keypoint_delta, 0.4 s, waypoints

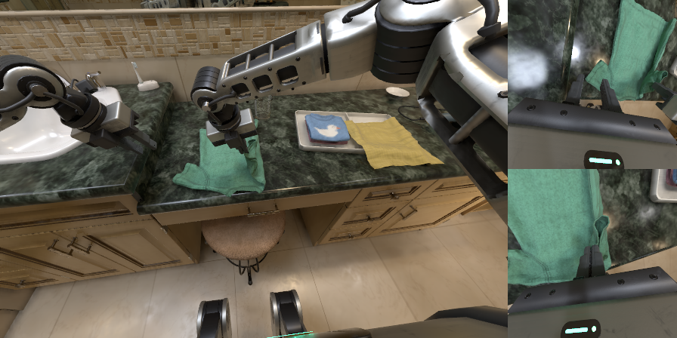R -31 335 382, 23 93 29, 96 -27 10, 2. L -279 294 342, 25 90 35, 95 -30 11, 31. Base. Head -6 48. Camera 433, 0 74 67, 100 0 0

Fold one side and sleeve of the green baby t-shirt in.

R461531495517496501524490500 B500500500 E500499
